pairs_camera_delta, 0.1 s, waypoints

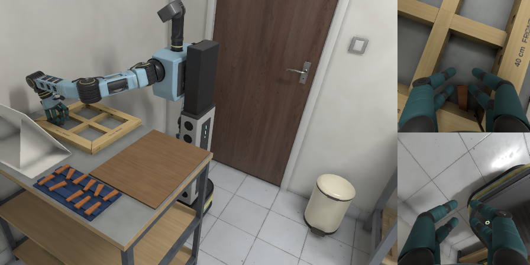R -127 107 2185, -8 85 53, 45 50 -74, 20, tips 19 -18 131, 19 18 131, -19 18 131, -19 -18 131. L -679 -58 1418, 31 84 45, -18 52 -84, 27, tips 18 22 131, 19 -21 131, -19 -26 131, -19 17 133. Base. Camera 1634, 8 -84 -53

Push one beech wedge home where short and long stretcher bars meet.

R: position x=+0 y=+0 z=+0 grip=+1 thumb thumb_x=+0 thumb_y=+0 thumb_z=+0 index index_x=+0 index_y=+0 index_z=+0 middle middle_x=+0 middle_y=+0 middle_z=+0 ring ring_x=+0 ring_y=+0 ring_z=+0 | L: position x=+2 y=+1 z=+0 grip=+1 thumb thumb_x=+0 thumb_y=+0 thumb_z=+0 index index_x=+0 index_y=-1 index_z=+0 middle middle_x=+0 middle_y=+0 middle_z=+0 ring ring_x=+0 ring_y=+0 ring_z=+0 | base forward=-1 left=+0 turn_left=-0.1
